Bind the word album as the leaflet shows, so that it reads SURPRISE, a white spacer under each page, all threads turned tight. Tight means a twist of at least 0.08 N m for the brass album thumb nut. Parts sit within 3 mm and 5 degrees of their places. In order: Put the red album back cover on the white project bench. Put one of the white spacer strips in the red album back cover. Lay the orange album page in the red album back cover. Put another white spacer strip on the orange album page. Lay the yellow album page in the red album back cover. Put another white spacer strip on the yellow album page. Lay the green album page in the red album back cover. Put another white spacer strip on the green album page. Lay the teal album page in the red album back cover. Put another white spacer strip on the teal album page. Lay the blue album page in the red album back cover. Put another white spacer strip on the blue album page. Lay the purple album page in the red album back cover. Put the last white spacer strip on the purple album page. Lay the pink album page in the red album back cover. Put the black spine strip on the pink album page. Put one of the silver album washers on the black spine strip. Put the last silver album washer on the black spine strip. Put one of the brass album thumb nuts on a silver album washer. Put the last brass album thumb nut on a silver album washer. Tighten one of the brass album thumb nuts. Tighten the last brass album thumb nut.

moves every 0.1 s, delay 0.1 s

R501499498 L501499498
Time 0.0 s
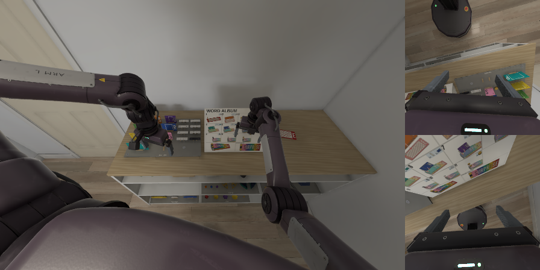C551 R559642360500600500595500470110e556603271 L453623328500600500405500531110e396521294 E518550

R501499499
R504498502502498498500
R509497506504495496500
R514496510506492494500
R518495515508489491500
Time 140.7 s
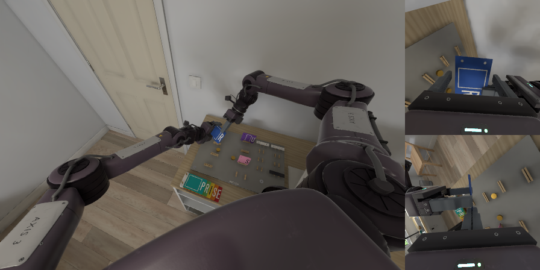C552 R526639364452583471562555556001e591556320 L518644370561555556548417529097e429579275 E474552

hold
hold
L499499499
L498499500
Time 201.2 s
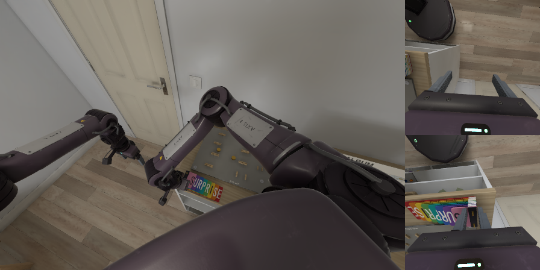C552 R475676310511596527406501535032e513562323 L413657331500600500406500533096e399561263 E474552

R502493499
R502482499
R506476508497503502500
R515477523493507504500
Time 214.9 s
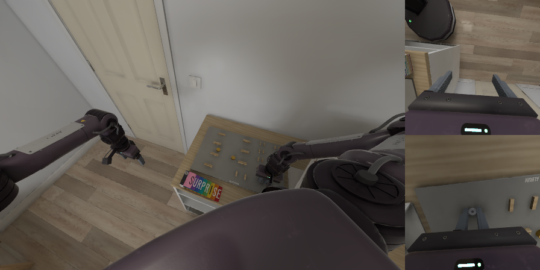C552 R582686316500600500407500536018e617553291 L412657331500600500406500533096e398561264 E474552

R493476498500498500500
R475475497500492500500
R456481495500486500500
R444487496500482500500
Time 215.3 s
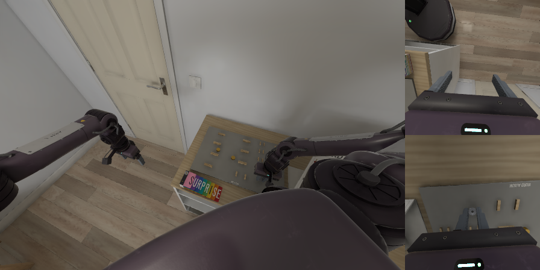C551 R574677315500600500404500528018e618552287 L412657331500600500406500533096e397561264 E474552

R441491496500481500500
R440493496500481500500
R441493495500481500500
R441492494500480500500
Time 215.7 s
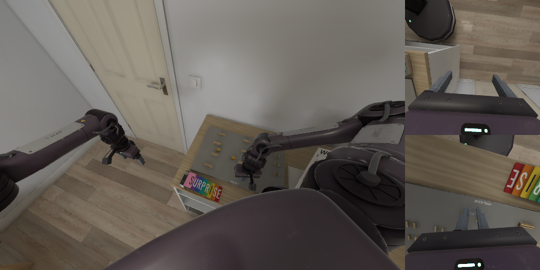C552 R549673313500600500400500499018e610557302 L413657331500600500406500533096e398561263 E474552

R441492494500480500500
R440493495500481500500
R440493495500481500500
R441492495500481500500
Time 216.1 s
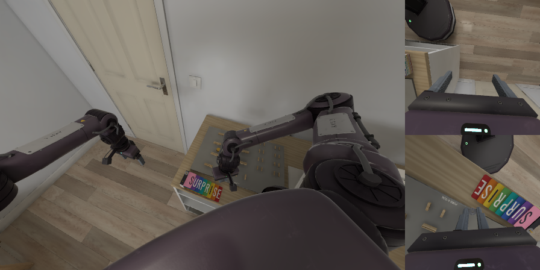C552 R522670311500600500405500469018e590564320 L413657331500600500406500533096e398561263 E474552

R441492495500481500500e437504524
R441493494500480500500
R441493494500480500500
R443494494500482500500
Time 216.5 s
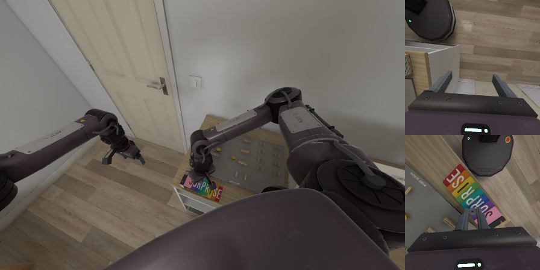C552 R497667309500600500418500442018e563567330 L413657331500600500406500533096e398560263 E474552

R449496496500483500500
R466504497500488501500
R484512498500495501500
R496511499
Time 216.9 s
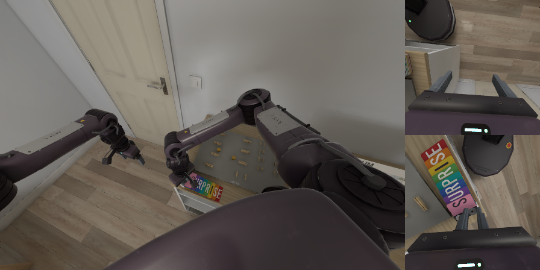C552 R478668308500600499432500426018e542568331 L413657331500600500406500533096e399560263 E474552

R500506499501499501500
R501502499
R501500499500500500500
hold
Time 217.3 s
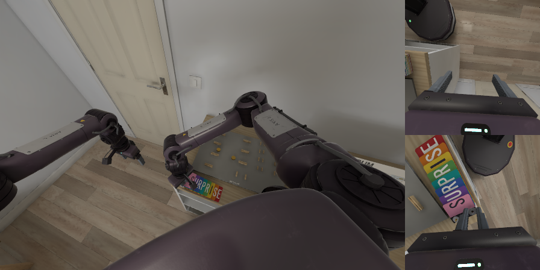C552 R477671307500600500433500426018e540570330 L413657331500600500406500533096e398560263 E474552

hold
hold
hold
R502499499
R503499499
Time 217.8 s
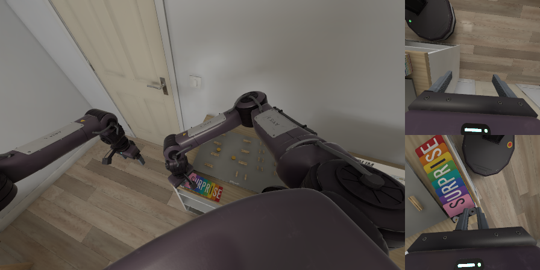C552 R477671308500600500433500426018e540570330 L413657331500600500406500533096e398560263 E474552

hold
hold
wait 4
R497501503
R494502506
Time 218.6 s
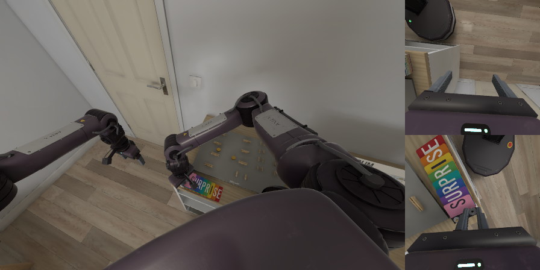C552 R478670308500600500433500426018e541570330 L413657331500600500406500533096e398560263 E474552

R494503506
R496504504
R498503502
hold
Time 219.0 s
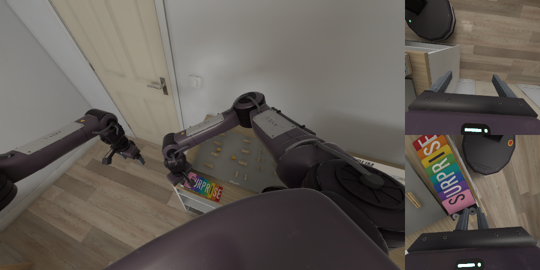C552 R475672310500600500433500426018e539571330 L413657331500600500406500533096e399560263 E474552

hold
hold
R500502499
R500504499
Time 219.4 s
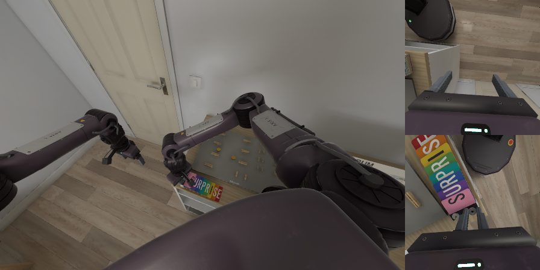C552 R475673311500600500433500426018e538571330 L413657331500600500406500533096e398560263 E474552

R500505499
R501504500
R501504499
R501504499
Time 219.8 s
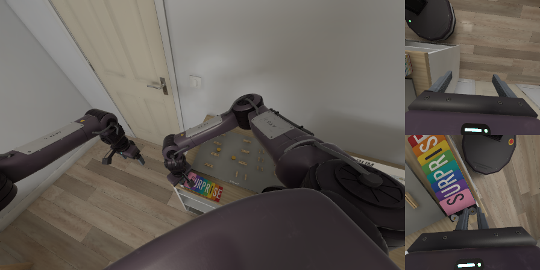C552 R475675311500600500433500426018e538572329 L413657331500600500406500533096e398560263 E474552

R501503499
hold
hold
hold
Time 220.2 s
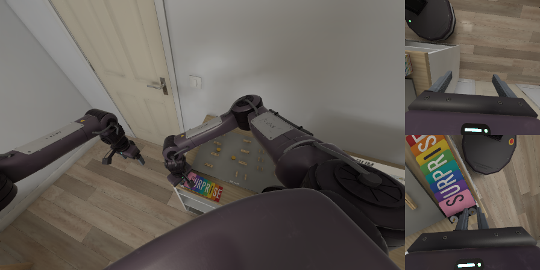C552 R475676311500600500433500426018e538573329 L413657331500600500406500533096e398560263 E474552

R501499499501500500520
hold
hold
hold
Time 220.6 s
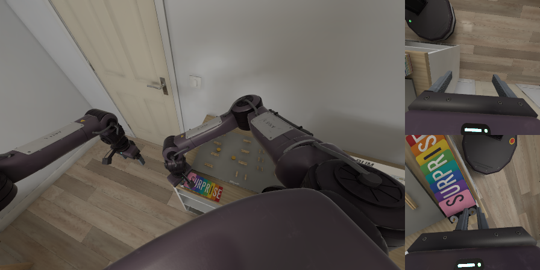C552 R475676311500600501433501426019e537573329 L413657331500600500406500533096e398560263 E474552

hold
hold
R501498499
R501488499
R503478502500501500500
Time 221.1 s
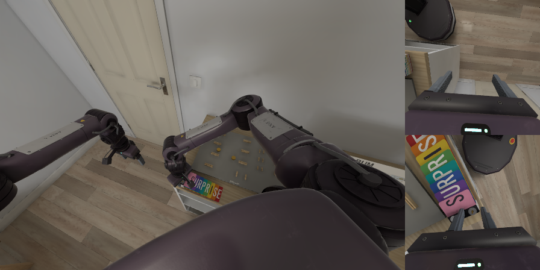C552 R475676310500600501433501426038e538572329 L413657331500600500406500533096e398560263 E474552

R515480515500505500500
R529488529500510500500
R538496537499513500500
R540501541499513501500e538491501
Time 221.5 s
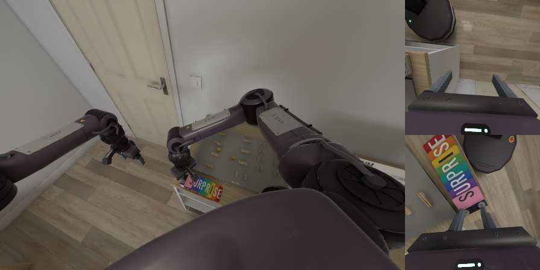C552 R481668318500600501427501431038e547568332 L413657331500600500406500533096e399560263 E474552

R541504541500514500500
R540504540500514500500
R539503540500514500500
R540503541501514500500
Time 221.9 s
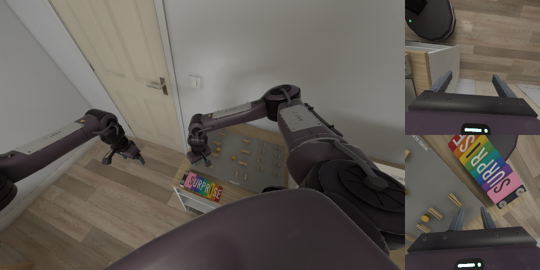C552 R498670336500600500414500448038e563565331 L413657331500600500406500533096e398560263 E474552

R540504540500514500500
R540504540500514500500
R538505538500513499500
R534508534500511499500
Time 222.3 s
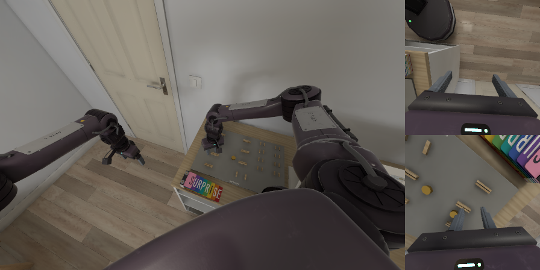C552 R516672354500600500405500468038e574564328 L413657331500600500406500533096e398560263 E474552

R521512522501507500500
R509514508501504500500e492505502
R502511501
R500504500
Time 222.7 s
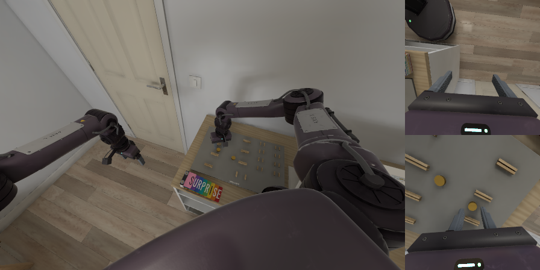C552 R526677365500600499402500480038e574565327 L413657331500600500406500533096e398560263 E474552

R500501498
hold
hold
hold
hold
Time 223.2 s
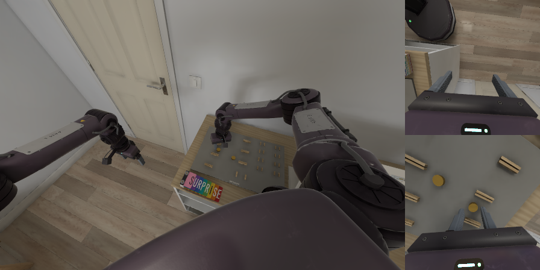C552 R526679365500600500402500480038e574566328 L413657331500600500406500533096e398560263 E474552

R498499498
R498498498
R499498498
hold
hold
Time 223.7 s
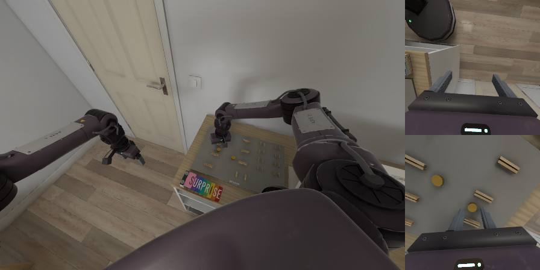C552 R525678365500600500402500480038e574566328 L413657331500600500406500533096e398560263 E474552

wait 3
R500506498
R500513498
R500514498
R500512498
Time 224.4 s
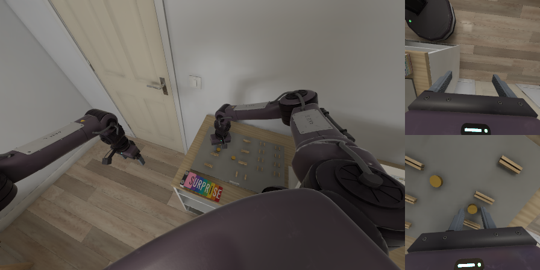C552 R526682365500600500402500480038e573567328 L413657331500600500406500533096e398560263 E474552

R500507498
hold
hold
hold
